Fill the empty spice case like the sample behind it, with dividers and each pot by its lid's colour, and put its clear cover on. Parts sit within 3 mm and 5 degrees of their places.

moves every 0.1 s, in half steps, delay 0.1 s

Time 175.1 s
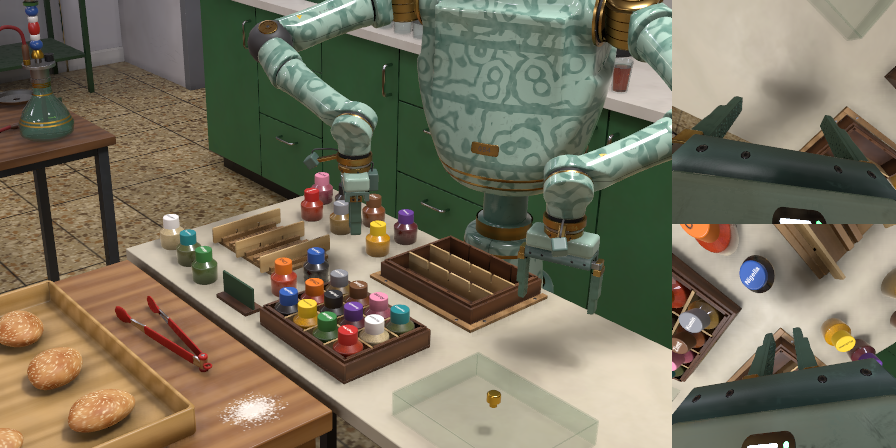C525 R507710694501600499488501599026e466629745 L595709614500600500413500549110e657630641

R414500533501448502500
R414502533500450500500
R417512532500454500500
R428524526500460500500
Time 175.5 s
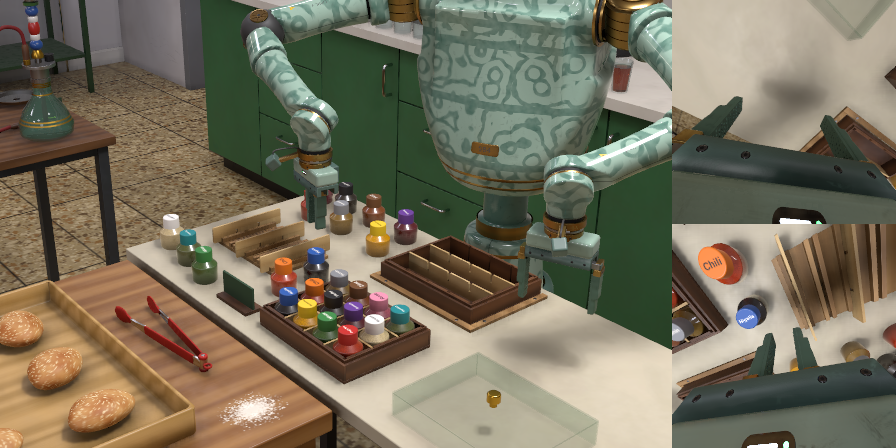C525 R487711701501600500451501587026e461626760 L595709614500600500413500549110e657630641

R455530517500474500500
R477530508e502506499
R493528504501498502500
R498522501
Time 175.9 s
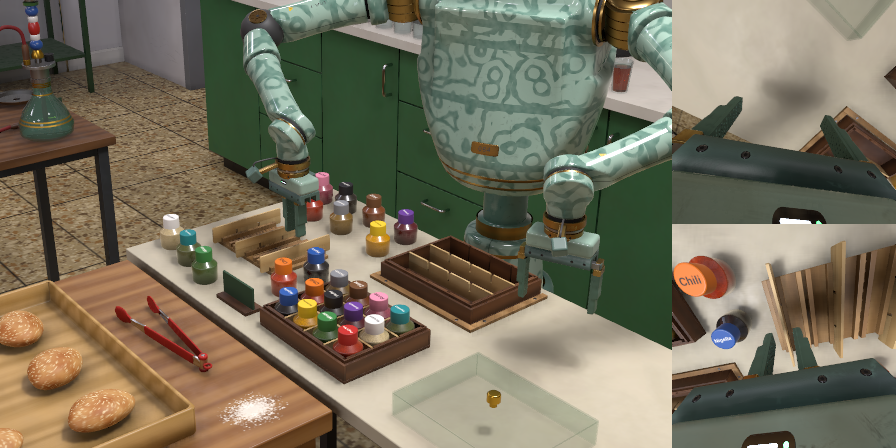C525 R478718704501600500438500579026e460627765 L595709614500600500413500549110e657630641

R501514502
hold
hold
hold
hold
